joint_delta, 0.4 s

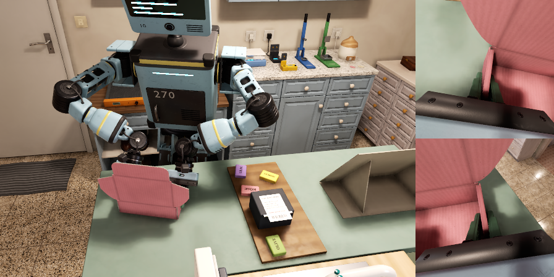R joints 108 23 -118 108 38 -75 102, 535 -113 32, 67 -13 -73, -3 -99 14, 15. L joints 108 25 -119 105 37 -62 102, 550 96 27, 65 -4 -76, -5 -100 1, 14. Torso joints 476. Base. Camera 1316 277 870, -81 -9 -57, -12 99 2

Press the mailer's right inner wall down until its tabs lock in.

R489471489471508471490502 L492499496499475499511499 T499 B500500500
